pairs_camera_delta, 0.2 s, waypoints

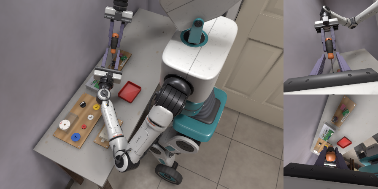R -137 -253 1183, -20 88 44, 98 17 10, 33. L -145 -214 1191, 11 -87 49, 98 18 11, 46. Base. Camera 1887, -1 -53 -85

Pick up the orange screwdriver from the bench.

R: position x=+3 y=+0 z=-2 rotation rx=+0.1 ry=-0.3 rz=+0.3 grip=-32 | L: position x=+3 y=+0 z=-2 rotation rx=+0.2 ry=-0.2 rz=+0.1 | base forward=-1 left=+0 turn_left=-0.1
